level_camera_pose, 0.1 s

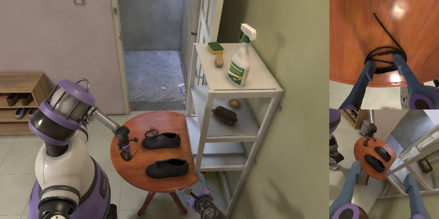R 117 874 524, -28 43 86, 82 -36 45, 100. L -245 1305 1013, 0 100 0, 58 0 -81, 46. Camera 1322, 1 66 75, 100 -2 0
R529718381472543586582464545100 L439826503500600500558500419046

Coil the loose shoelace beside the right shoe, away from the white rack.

R529719381 L444826498500600500569500428046
